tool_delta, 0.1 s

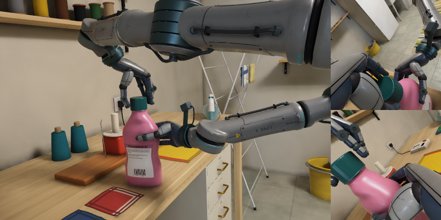R -78 212 785, -98 17 10, 10 0 100, 60, tips 15 11 123, 21 85 123, 4 85 123, -13 84 119, -28 81 107. L -82 114 786, 1 100 0, -87 1 -49, 59, tips 15 -10 122, 21 -84 123, 4 -83 123, -12 -83 120, -28 -84 106. Camera 369, -1 18 98, 100 6 0

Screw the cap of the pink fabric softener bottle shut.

R500500501500500500485t500537489i500477498m500484497r501493500 L500500500500500500501t500500499i500499500m500497500r500496500l500496499
